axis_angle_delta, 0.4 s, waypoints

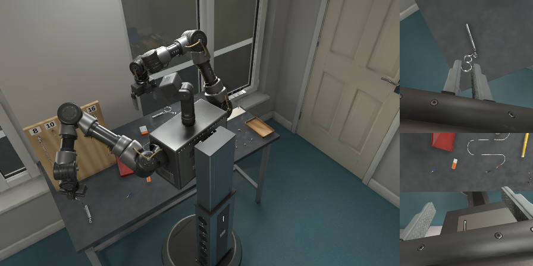R 315 30 531, 0 0 -100, 0 -100 0, 110. L 332 513 222, 27 -6 -96, -76 -62 -17, 18. Base. Camera -743 765 1465, 51 -54 -68, -74 -67 -2

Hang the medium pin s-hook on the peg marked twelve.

right position: 0.0 0.0 0.0
left position: 3.5 -2.2 8.9; rotation: -0.39 -0.54 0.75 10.1; gripper: 1.5
base: 0.0 0.0 0.0
